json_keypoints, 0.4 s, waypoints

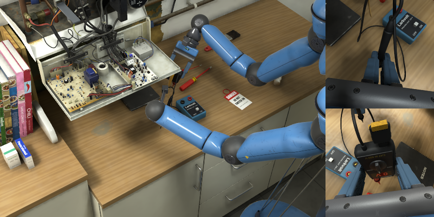R 601 -347 962, 34 59 -73, 94 -15 32, 62. L 609 -152 908, -4 -67 -74, -96 22 -15, 11. Camera 377 1169 2312, 13 -69 -72, -98 -19 1
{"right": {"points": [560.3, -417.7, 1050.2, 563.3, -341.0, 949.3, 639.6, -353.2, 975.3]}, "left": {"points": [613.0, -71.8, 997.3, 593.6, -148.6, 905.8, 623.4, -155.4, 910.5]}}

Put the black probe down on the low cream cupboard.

{"right": {"points": [612.6, -401.8, 1038.7, 615.7, -359.8, 920.7, 678.8, -342.7, 950.3]}, "left": {"points": [598.5, -60.0, 1004.7, 596.5, -105.7, 893.3, 614.6, -113.0, 897.8]}}
